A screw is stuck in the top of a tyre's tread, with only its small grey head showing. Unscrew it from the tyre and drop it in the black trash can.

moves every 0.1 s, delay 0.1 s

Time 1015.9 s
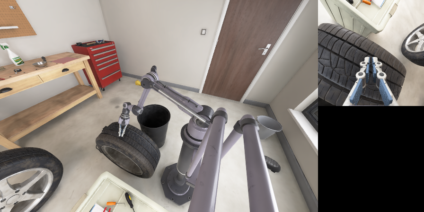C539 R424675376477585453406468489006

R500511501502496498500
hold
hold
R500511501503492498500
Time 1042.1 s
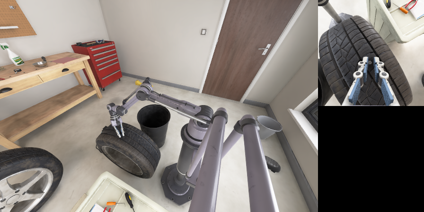C539 R422677377520590462417495444014

hold
hold
hold
hold
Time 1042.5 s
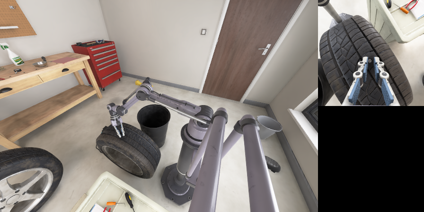C539 R423678377521590462417496444015

R500499497
R504499495
R507500494
R507501495
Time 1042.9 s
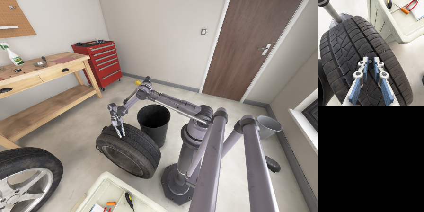C539 R424677376520590462417495444013

hold
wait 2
R500501499
R500502499500500500487
hold
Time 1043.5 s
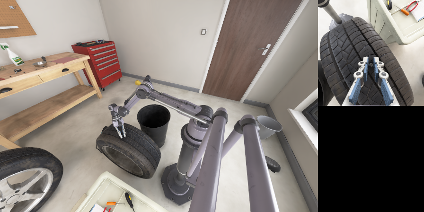C539 R426678375520590462417495444013

hold
R500502500
hold
R500504500
R500505500
R499507500
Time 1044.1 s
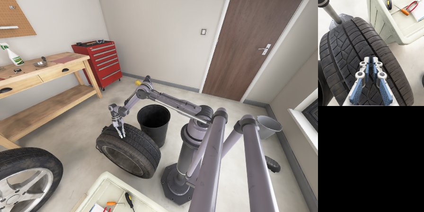C539 R426678375520590462417495444007

R499508500
R499509501
hold
hold
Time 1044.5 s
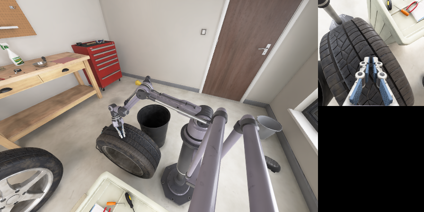C539 R426678375521590461417495444007

R499510501502492501500
R499510501502484500500
R499510501503482500500
R499510501503481501500
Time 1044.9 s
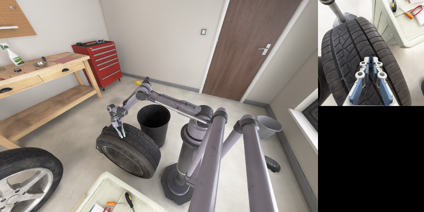C539 R426678375526590465424496435007

R498510502503481501500
R498510502502481501500
R497510502502481501500
R497510502502482502500
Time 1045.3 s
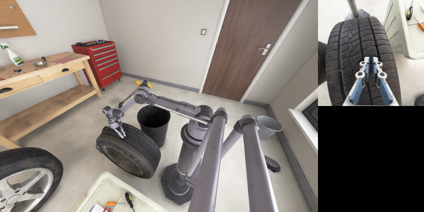C539 R426678375535590474442499419007

R497510502502488502500
hold
hold
R498510501501496503500
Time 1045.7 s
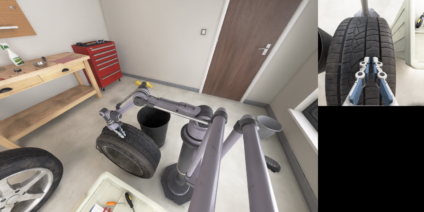C539 R426678375540590483459501409007

R499510501502492503500
R499510501502490503500
R498510501501490503500
R498510501501490502500
